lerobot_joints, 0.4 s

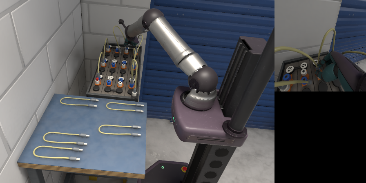R joints 48 67 -21 58 -28 20 110, 414 -686 76, 43 -31 -85, -59 -81 0, 2, tips 16 35 124, 17 58 125, 7 45 63, -10 43 56, -22 42 51. Torso joints 717. Base. Camera 332 763 792, -2 -79 -61, -100 -5 9
{"j1.pos": 48.5, "j2.pos": 67.4, "j3.pos": -21.0, "j4.pos": 57.6, "j5.pos": -27.9, "j6.pos": 20.4, "j7.pos": 110.4, "grip.pos": 2, "thumb_x.pos": 16.3, "thumb_y.pos": 34.8, "thumb_z.pos": 123.9, "index_x.pos": 17.2, "index_y.pos": 58.0, "index_z.pos": 125.2, "middle_x.pos": 6.9, "middle_y.pos": 44.7, "middle_z.pos": 63.1, "ring_x.pos": -10.1, "ring_y.pos": 42.6, "ring_z.pos": 55.8, "little_x.pos": -21.8, "little_y.pos": 41.9, "little_z.pos": 51.1, "t1.pos": 717.3, "forward.pos": 0.0, "left.pos": 0.0, "turn_left.pos": 0.0}

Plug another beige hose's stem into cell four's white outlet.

{"j1.pos": 46.7, "j2.pos": 67.9, "j3.pos": -23.3, "j4.pos": 58.1, "j5.pos": -26.8, "j6.pos": 22.3, "j7.pos": 114.2, "grip.pos": 0, "thumb_x.pos": 19.2, "thumb_y.pos": 52.0, "thumb_z.pos": 117.8, "index_x.pos": 18.9, "index_y.pos": 41.0, "index_z.pos": 118.9, "middle_x.pos": 6.8, "middle_y.pos": 44.7, "middle_z.pos": 63.0, "ring_x.pos": -10.6, "ring_y.pos": 42.2, "ring_z.pos": 56.2, "little_x.pos": -21.1, "little_y.pos": 41.0, "little_z.pos": 51.9, "t1.pos": 717.3, "forward.pos": 0.0, "left.pos": 0.0, "turn_left.pos": 0.0}
